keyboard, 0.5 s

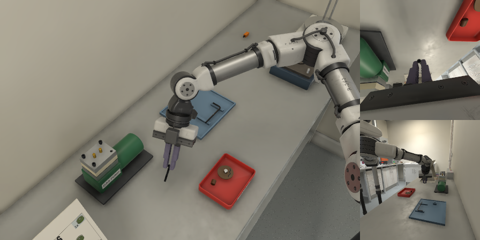R -9 778 521, -16 85 -50, 95 -1 -31, 8. Base. Camera 866, 2 75 66, 100 -3 0

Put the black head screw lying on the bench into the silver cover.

> a1 r91 s4 i20 q22 l2 x8
